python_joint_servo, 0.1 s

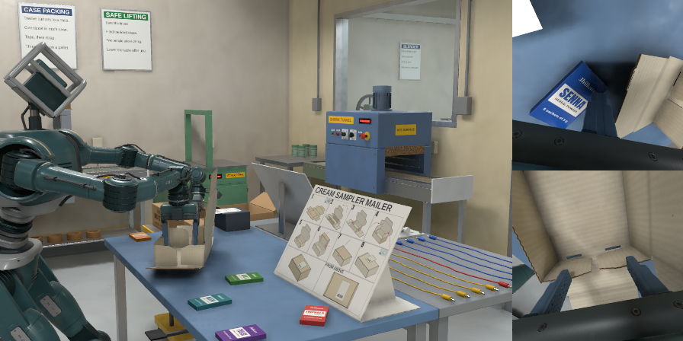R joints 79 24 -83 92 79 -92 -17, 473 -66 885, 2 0 -100, 99 -10 2, 81. L joints 79 57 -94 72 109 -73 4, 511 346 834, -3 -34 -94, -10 -94 34, 0. Torso joints 364. Base. Camera 573 -1798 1327, 8 99 -13, 100 -8 -1
right.servo_j([1.375, 0.412, -1.457, 1.602, 1.373, -1.606, -0.296])
right.gripper.move(0.081)
left.servo_j([1.384, 0.987, -1.639, 1.257, 1.895, -1.282, 0.078])
left.gripper.move(0.000)
torso.move(0.364)
base.move(0.000, 0.000, 0.000)

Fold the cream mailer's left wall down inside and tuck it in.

right.servo_j([1.362, 0.408, -1.463, 1.579, 1.378, -1.599, -0.312])
left.servo_j([1.383, 0.980, -1.639, 1.248, 1.897, -1.285, 0.076])
